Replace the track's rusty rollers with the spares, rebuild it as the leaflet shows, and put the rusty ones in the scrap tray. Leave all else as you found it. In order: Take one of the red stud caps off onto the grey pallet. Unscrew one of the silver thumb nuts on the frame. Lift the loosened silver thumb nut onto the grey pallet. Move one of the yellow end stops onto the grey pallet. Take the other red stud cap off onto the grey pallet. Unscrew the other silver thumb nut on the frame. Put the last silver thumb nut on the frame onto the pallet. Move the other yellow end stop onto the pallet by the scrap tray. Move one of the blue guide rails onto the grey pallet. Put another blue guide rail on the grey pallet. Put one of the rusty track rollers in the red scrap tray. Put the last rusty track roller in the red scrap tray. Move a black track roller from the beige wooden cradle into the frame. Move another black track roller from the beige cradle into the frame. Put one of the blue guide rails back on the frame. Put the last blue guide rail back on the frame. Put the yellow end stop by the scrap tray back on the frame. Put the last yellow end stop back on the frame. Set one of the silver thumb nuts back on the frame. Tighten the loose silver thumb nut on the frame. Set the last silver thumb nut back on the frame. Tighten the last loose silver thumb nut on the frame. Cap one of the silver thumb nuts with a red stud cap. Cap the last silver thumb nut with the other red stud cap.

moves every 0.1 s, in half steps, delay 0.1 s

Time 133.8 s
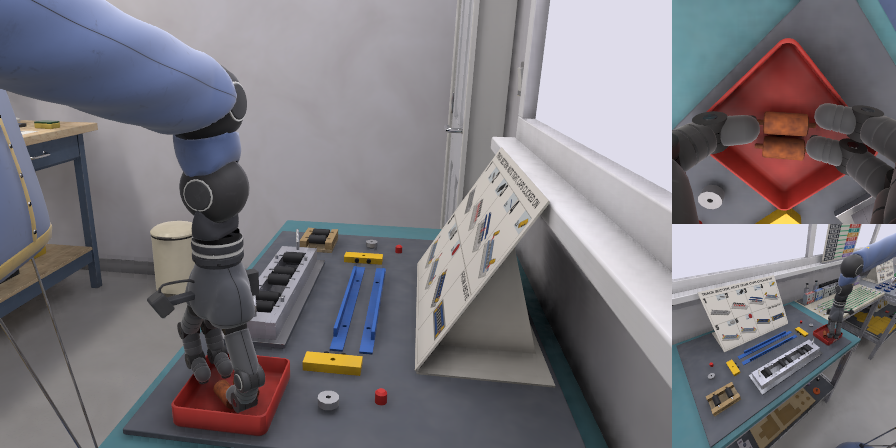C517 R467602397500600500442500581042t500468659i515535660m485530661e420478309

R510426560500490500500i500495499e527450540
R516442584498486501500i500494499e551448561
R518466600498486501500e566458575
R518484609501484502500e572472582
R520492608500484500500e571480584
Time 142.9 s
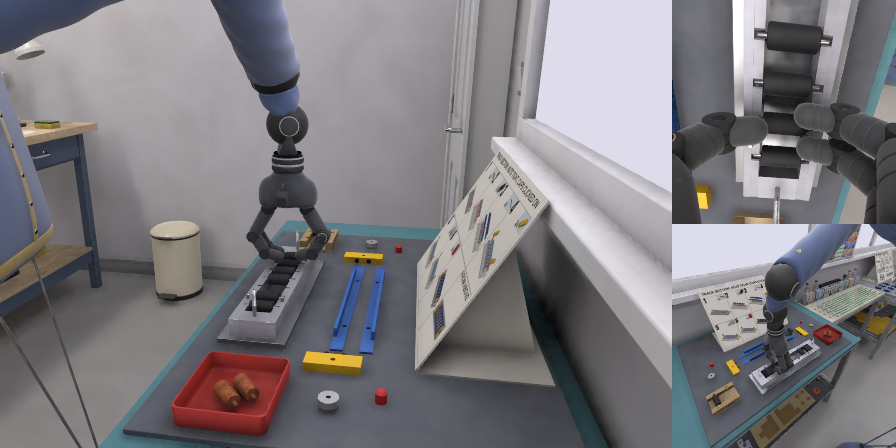C517 R480598495500600499401500513020t500477658i515517658m485519658e468462400

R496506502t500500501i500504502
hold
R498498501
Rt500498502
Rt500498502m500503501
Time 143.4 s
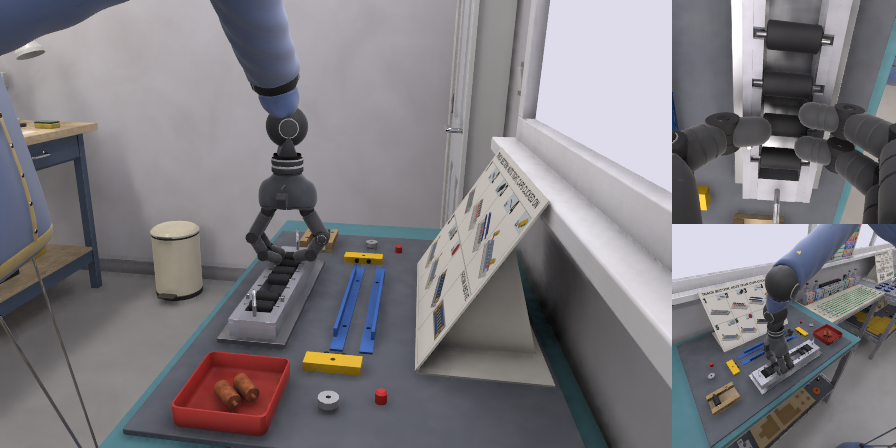C517 R480598495500600499401500513020t500478658i515521660m485520660e468463400

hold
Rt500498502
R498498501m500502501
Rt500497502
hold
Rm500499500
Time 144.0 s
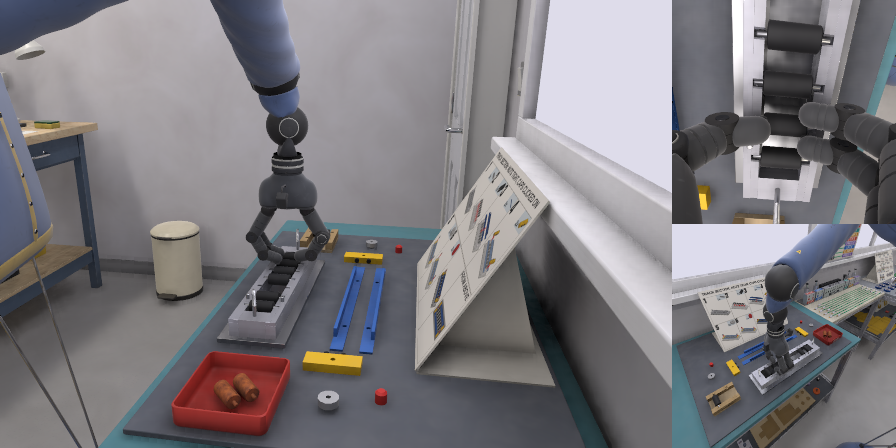C517 R480598495500600499401500513023t500477659i515521660m485523660e468463400

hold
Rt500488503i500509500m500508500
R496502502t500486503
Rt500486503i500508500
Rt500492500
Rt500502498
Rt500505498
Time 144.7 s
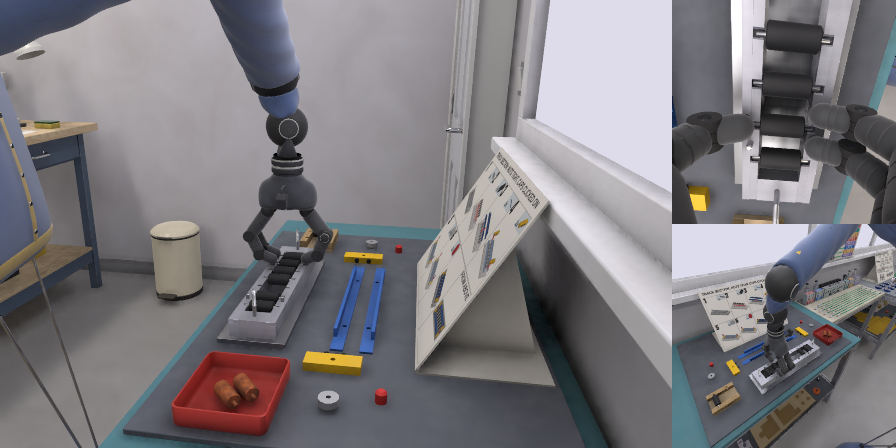C517 R480598495500600499401500513045t500463661i515530660m485529660e468463400

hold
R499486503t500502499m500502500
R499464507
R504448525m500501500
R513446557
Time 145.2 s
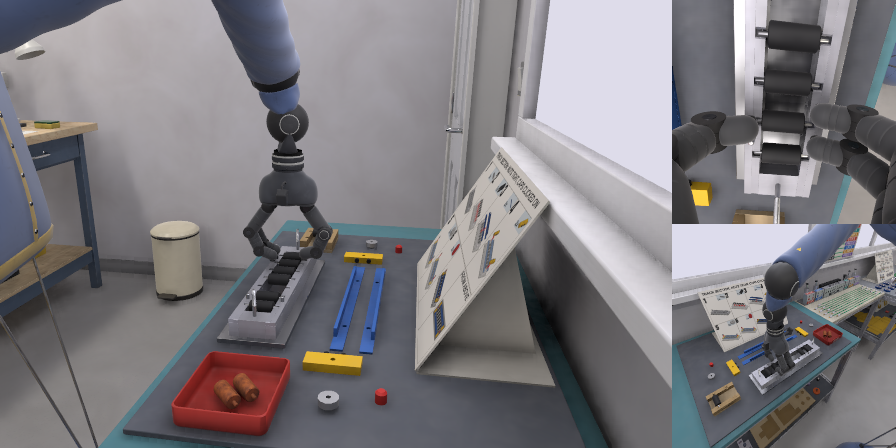C517 R480595496500600499401500513041t500468659i515530660m485531660e467461399

R520458583m500499500e501482572
R526474598499502498500e504494591
R526488602e506506595
R524496603500502500500e506514595
R526498602e504518596
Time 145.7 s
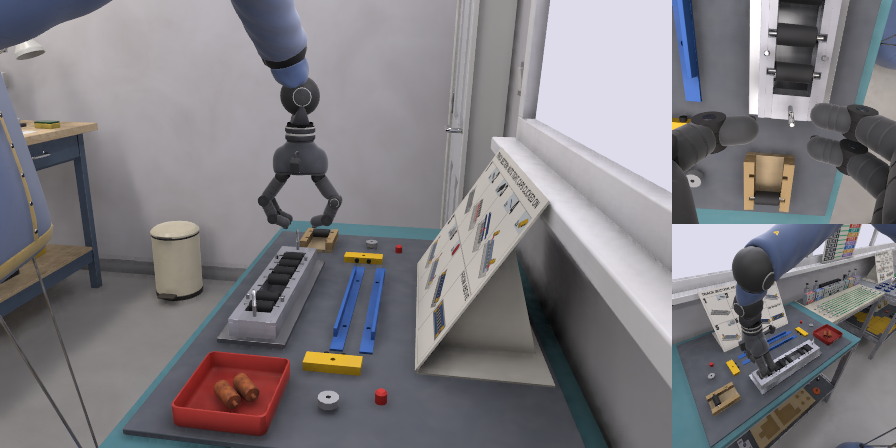C517 R486586518500600499401500514041t500468658i515530660m485531660e467457419

R525498600502502499500e500520596
R525504600
R525510600501502497500
R521522589
R515534565
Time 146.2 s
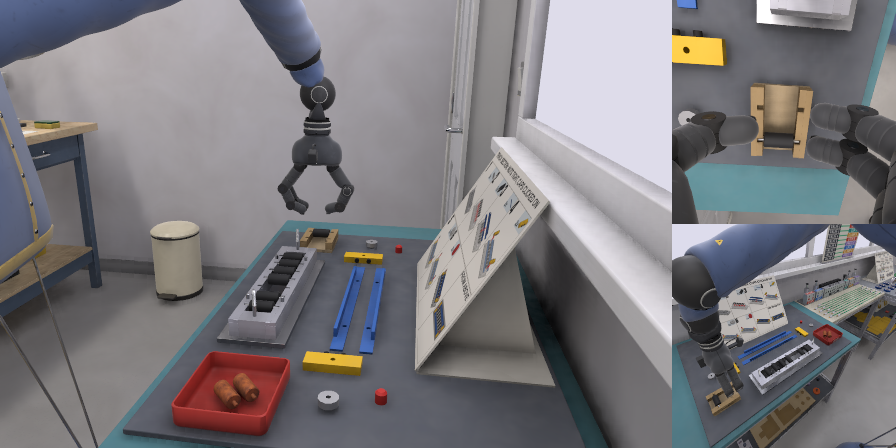C517 R493587546499600499401500516040t500468658i515530660m485530660e466463447

R509538538
R504530516
R499518503
R497506499
hold
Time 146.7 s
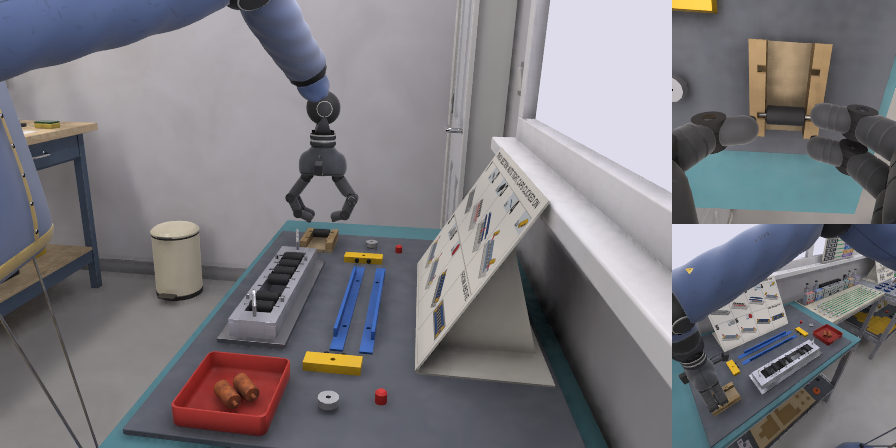C517 R496595556500600499401500516040t500468658i515530660m485530660e466470458

hold
hold
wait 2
R499496498
hold
hold
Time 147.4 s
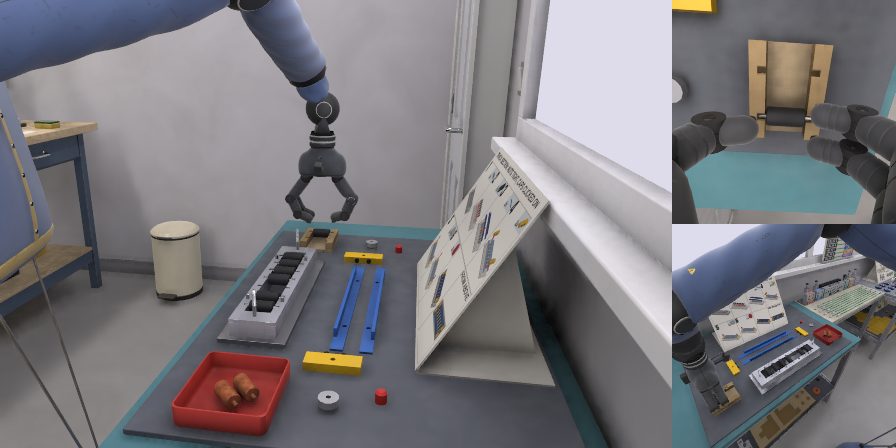C517 R496595555501600499401501516040t500468658i515530660m485530660e466470457

hold
R498514501500502500500
R498526501e505520509
R496528502e504518507
R496522502
R497516499
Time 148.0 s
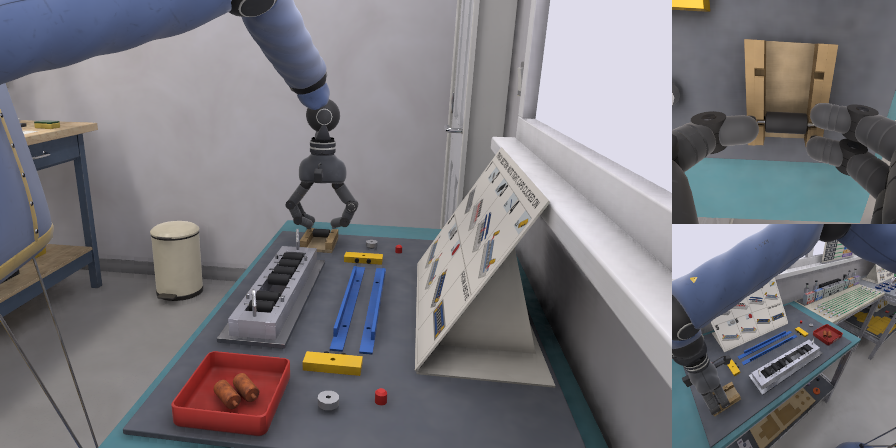C517 R496600555500600499401500517040t500468658i515530660m485530660e466473458

R497510499
hold
hold
hold
Rt500505500i500495500m500495500
hold
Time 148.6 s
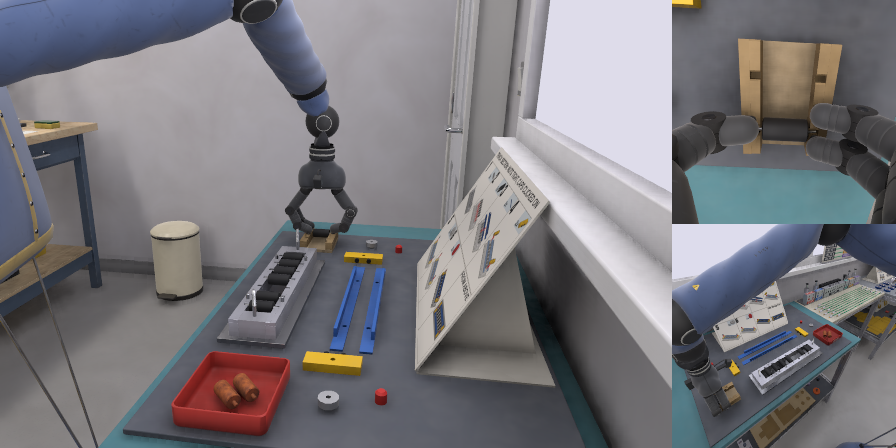C517 R495603555500600499401500517040t500468658i515530660m485530660e467475458

Rt500505500i500495500
Rt500503500i500495500m500495500
Rt500499500i500499500m500499500
Rt500501499i500499499m500497499
hold
Rt500503499i500498499m500496499
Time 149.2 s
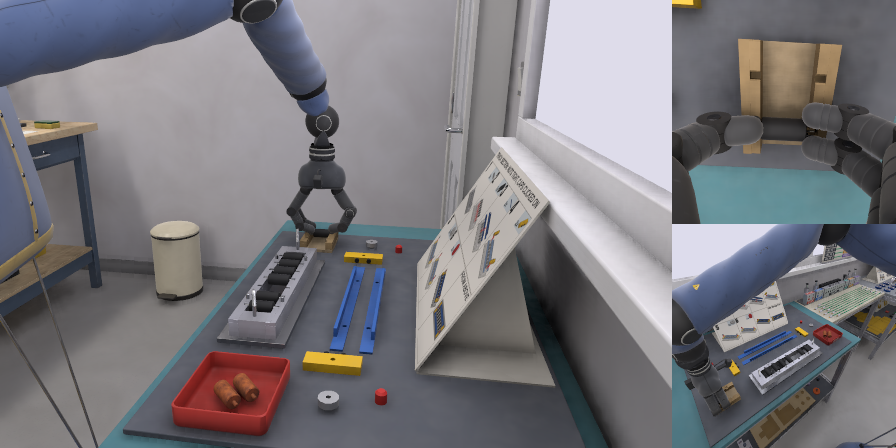C517 R495603555500600499401500517031t500471659i515524660m485526660e467474458

hold
hold
R500476500t500504499m500495499
R498450496i500498500m500495498
R493426483t500505498m500494498
R489418463t500506498i500497500m500493498
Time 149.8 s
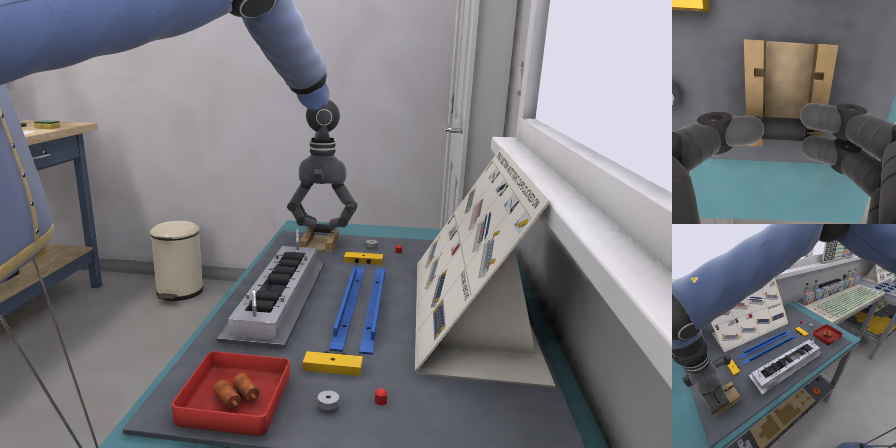C517 R496598555500600499401501517030t500472659i515522659m485526661e466471457

R483432436m500492497e498450433
R477458412t500507497i500498499e501460415
R475478400t500507497i500498499m500490496e506476406
R474490398e505486401
R474496398e504490402
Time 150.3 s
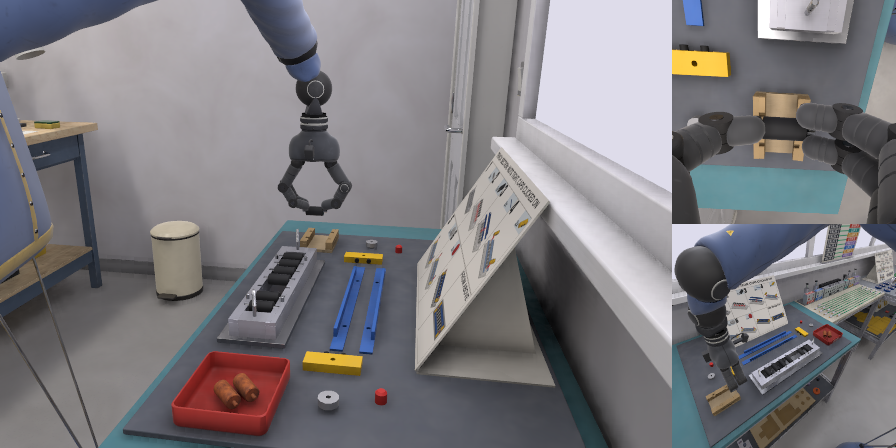C517 R491583536501600500401501517028t500473659i515519658m485527661e466459436

R474498398t500508497i500498500m500489496e500492404
R473498401e497494406
R473498401e493496408
R475498400e489496406
R473498401e487498405
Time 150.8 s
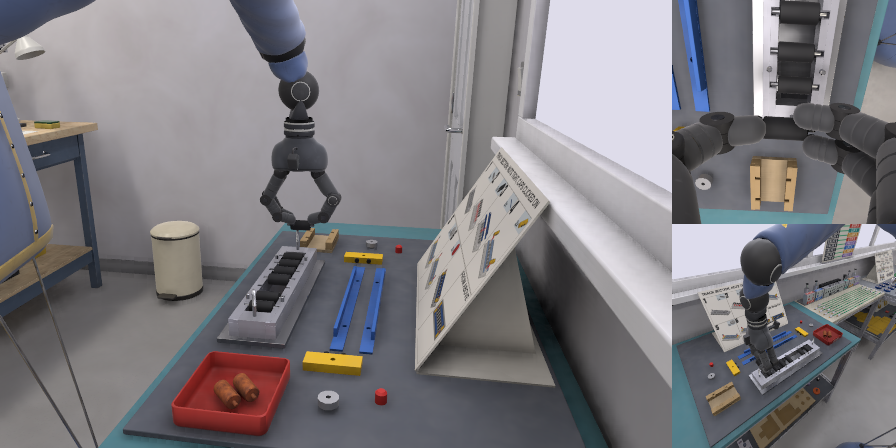C517 R485583507501600500401501517026t500474659i515516658m485527662e465455408

R473498401t500507497e483498407
R473500401t500506497i500501500m500489495e479498407
R473506401e477504408
R474514407e478512414
R480528426e487522434
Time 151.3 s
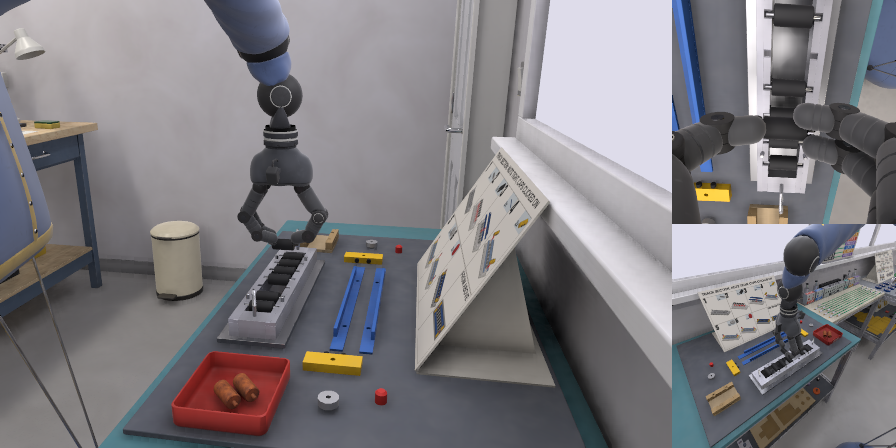C517 R478584479501600500401501517026t500474659i515517658m485527662e460454381

R487540450e498530458
R492538477e507528483
R496526493e508520493
R498512501
hold
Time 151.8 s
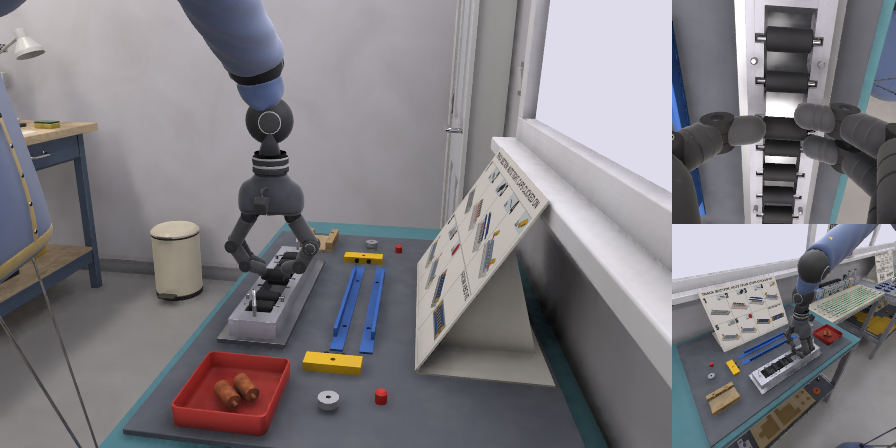C517 R475593467500600500401500517026t500474659i515517658m485527662e459460371

hold
hold
R498504501
R499512503
R499516503
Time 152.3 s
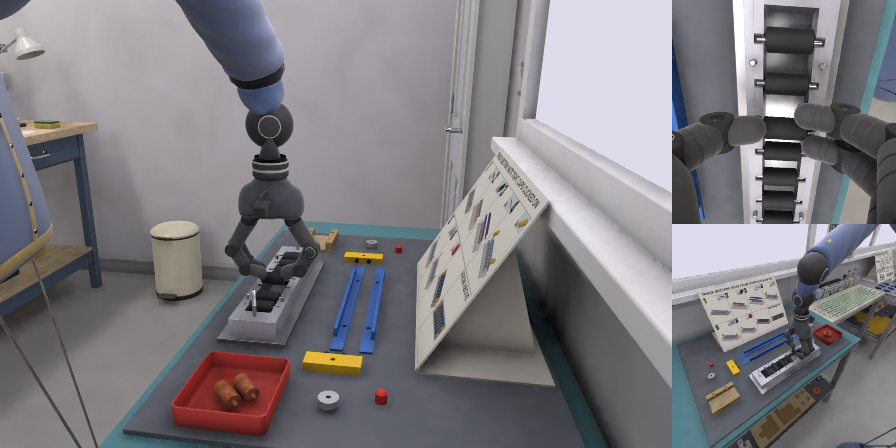C517 R475594467500600499401500517026t500474659i515517658m485527662e460460371

R498514501
R498510501
R496508502
R496506502
R498504501
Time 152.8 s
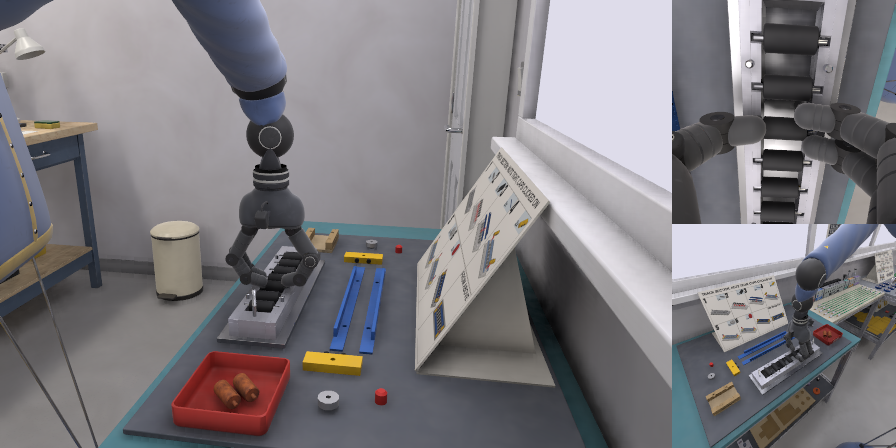C517 R475598467500600499401500517026t500474659i515517658m485527662e461463372

R498502501
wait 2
Rt500503499m500494498
Rt500501500m500500501
Rt500498500i500502500m500502500
Rt500497500i500503500m500503500
Rt500495500i500505500m500505500
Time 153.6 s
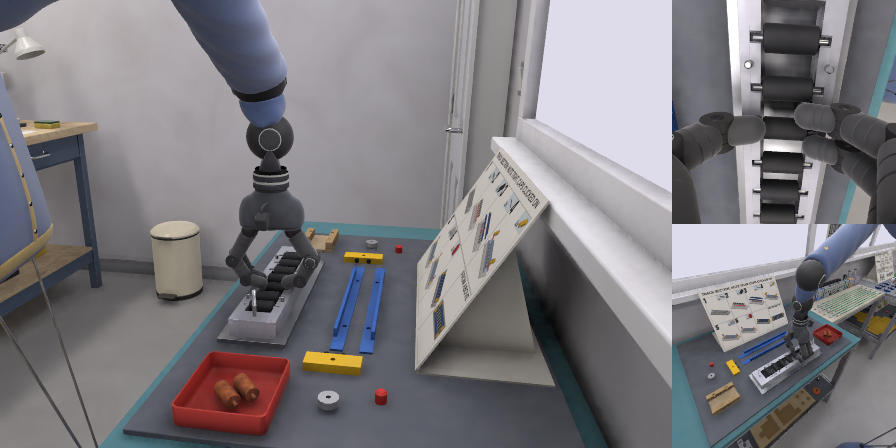C517 R475599467500600499401500517027t500473659i515517658m485527662e461464372

Rt500495500i500510501m500507500
Rt500497499i500510501m500506499
R499498503499498498500i500508501m500505499
R499494503i500504501m500502499
R496474502500500500500m500498500
